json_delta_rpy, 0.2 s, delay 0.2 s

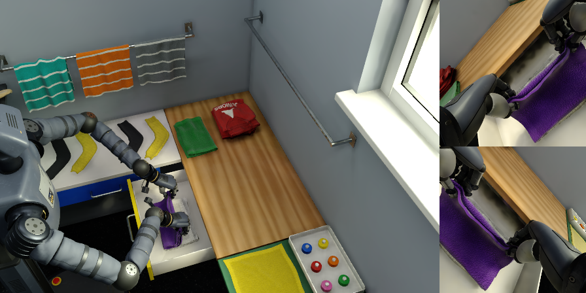R 556 -33 775, 0 0 -100, 97 24 0, 1, tips 16 38 125, 22 54 127, 3 53 125, -11 44 119, -27 49 110. L 556 147 775, 0 0 -100, -97 24 0, 1, tips 15 -37 125, 20 -55 125, 1 -52 126, -13 -47 121, -27 -49 110. Base. Camera 401 -1091 2397, 21 66 -73, 95 -31 -1

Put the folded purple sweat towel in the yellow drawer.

{"right": {"position": {"x": 0.6, "y": -0.3, "z": 0.5}, "grip": 0.00}, "left": {"grip": 0.00}}
